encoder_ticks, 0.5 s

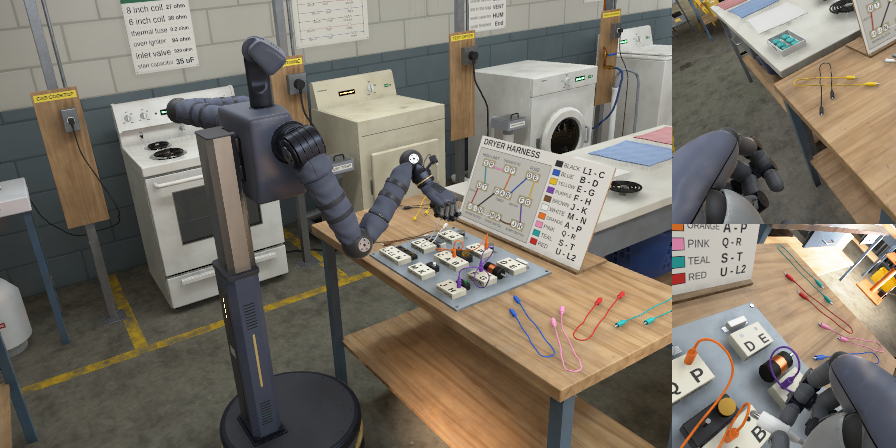R joints 17 12 -4 117 -24 -115 58, 483 -336 145, 6 1 -100, 36 -93 1, 1, tips 21 35 106, 18 56 109, 7 46 62, -10 44 56, -22 42 51. L joints 80 121 -84 123 119 -51 -12, 320 432 271, -6 -33 -94, -99 17 0, 13, tips 17 -27 106, 18 -67 108, 6 -44 74, -10 -40 66, -21 -39 60. Torso joints 816. Base. Camera -594 -1679 865, 42 82 -38, 87 -49 -8
2237,2180,2003,3381,1771,739,2708,1,21,35,106,18,56,109,7,46,62,-10,44,56,-22,42,51,2954,3423,1092,3443,3407,1466,1915,13,17,-27,106,18,-67,108,6,-44,74,-10,-40,66,-21,-39,60,816,0,0,2048

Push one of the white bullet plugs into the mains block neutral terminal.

2209,2173,1926,3390,1718,735,2462,0,21,46,100,20,45,102,7,46,63,-10,44,56,-21,42,51,2953,3423,1093,3443,3408,1465,1915,13,17,-27,106,18,-67,108,6,-44,74,-10,-40,65,-21,-39,59,816,0,0,2048
